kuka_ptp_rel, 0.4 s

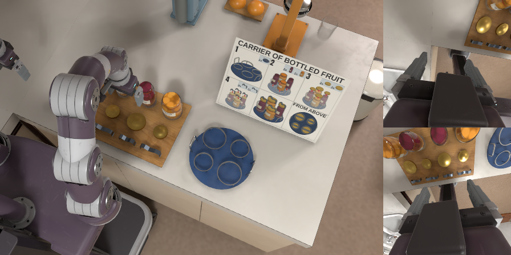R joints -16 17 13 110 1 41 15, 403 -90 1193, -1 0 -100, 0 -100 0, 94. L joints 23 7 18 122 0 34 -23, 333 305 1183, 0 0 -100, 0 -100 0, 94. Torso joints 903. Base. Camera -11 -515 2330, 33 15 -93, 41 -91 0

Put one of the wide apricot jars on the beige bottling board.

R: PTP_REL {A1 8.79, A2 12.18, A3 0.30, A4 -10.97, A5 -0.01, A6 -1.52, A7 -8.78}
L: PTP_REL {A1 0.03, A2 -0.06, A3 0.01, A4 0.06, A5 0.01, A6 -0.02, A7 -0.03}
